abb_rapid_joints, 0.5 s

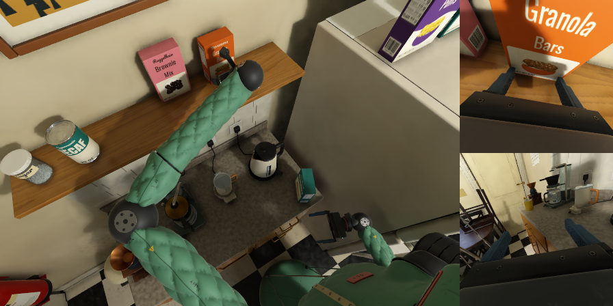R joints -42 3 12 138 -87 72 -81, 325 -144 169, 41 91 -7, 91 -41 1, 110. L joints 106 22 -87 92 -124 81 72, 924 -45 679, 79 0 -62, 0 -100 0, 82. Torso joints 945. Camera 332 232 1292, 43 -19 -88, -50 -86 -6
T_ROB_R: MoveAbsJ [-41.8,3.2,11.7,138.4,-86.6,71.9,-81.3], vmax, fine, tool0;
T_ROB_R: g_MoveTo 110.0;
T_ROB_L: MoveAbsJ [106.4,22.1,-87.3,92.4,-123.7,81.0,72.2], vmax, fine, tool0;
T_ROB_L: g_MoveTo 82.4;
Set_torso [944.6];

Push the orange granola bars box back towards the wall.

T_ROB_R: MoveAbsJ [-41.8,3.2,11.7,138.5,-86.6,71.9,-81.4], vmax, fine, tool0;
T_ROB_L: MoveAbsJ [106.0,21.6,-87.3,90.1,-124.1,79.8,70.8], vmax, fine, tool0;
